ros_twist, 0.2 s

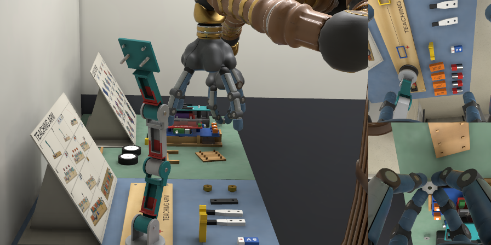R 410 -254 120, 0 0 -100, 73 -68 0, 18, tips 0 -19 178, 19 -2 179, 2 18 178, -18 1 179. L 479 333 287, 0 0 -100, -78 -63 0, 195, tips 0 110 179, 110 0 179, 0 -110 179, -110 0 179. Base. Camera 506 1751 652, 2 -96 -27, -100 -2 2

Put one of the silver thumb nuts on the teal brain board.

right_twist: {linear: {x: 0.098, y: -0.065, z: 0.125}, angular: {x: 0.00, y: -0.02, z: 1.06}}
right_gripper: {position: 0.003}
right_thumb: {thumb_x: 0.000, thumb_y: 0.000, thumb_z: 0.000}
right_index: {index_x: 0.000, index_y: 0.000, index_z: 0.000}
right_middle: {middle_x: -0.005, middle_y: 0.000, middle_z: 0.000}
right_ring: {ring_x: 0.004, ring_y: -0.008, ring_z: 0.001}
left_twist: {linear: {x: 0.000, y: 0.000, z: 0.000}, angular: {x: 0.00, y: 0.00, z: 0.00}}
left_gripper: {position: 0.195}
left_thumb: {thumb_x: 0.000, thumb_y: 0.000, thumb_z: 0.000}
left_index: {index_x: 0.000, index_y: 0.000, index_z: 0.000}
left_middle: {middle_x: 0.000, middle_y: 0.000, middle_z: 0.000}
left_ring: {ring_x: 0.000, ring_y: 0.000, ring_z: 0.000}
cmd_vel: {linear: {x: 0.000, y: 0.000}, angular: {z: 0.00}}
